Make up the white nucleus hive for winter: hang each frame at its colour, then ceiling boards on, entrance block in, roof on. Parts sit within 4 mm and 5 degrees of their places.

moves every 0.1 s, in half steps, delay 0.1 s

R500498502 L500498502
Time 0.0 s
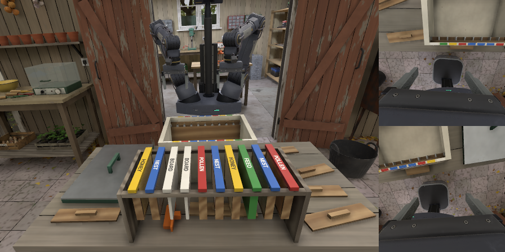C526 R479579523500600500401500512110e454503596 L551578512500600500401500512110e595503574

R502494502 L500494502
R502480502e500482498 L502480502e500482500
R502462502e500464500 L502462502e500464500
R500448502e500452500 L502448502e500452500
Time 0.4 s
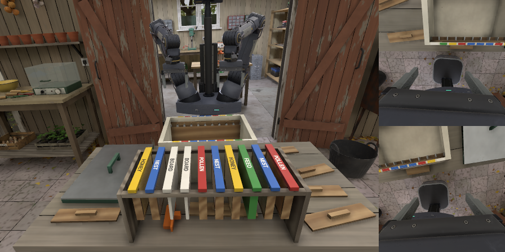C526 R479576523500600500401500512110e454502596 L551575512500600500401500512110e595502575

R500448502e500454500 L500448502e500454500
R500450502e500456498 L500450502e500456500
R502462502e501456496 L500462502e498456498
R502480502e501470496 L502480502e499470496
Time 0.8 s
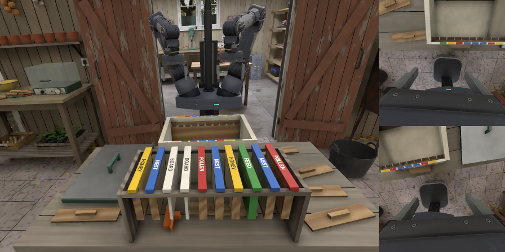C526 R479565523500600500401500512110e454493596 L551565512500600500401500512110e595493575

hold
hold
hold
hold
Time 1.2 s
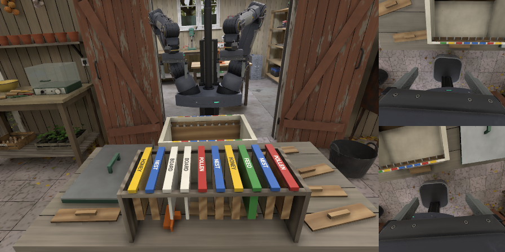C526 R479564523500600500401500512110e454489596 L551564512500600500401500512110e595489574

hold
B505499501
B516498503
B529497505
B542495507
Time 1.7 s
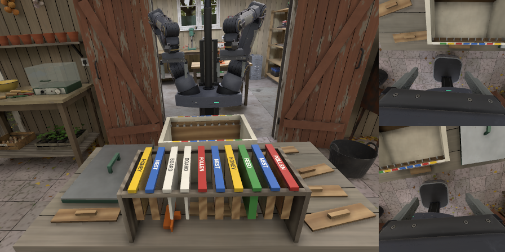C526 R479564522500600500401500511110e453489593 L551563510500600500401500511110e595489572

B552494509
B561493511
B565492512
B566492512
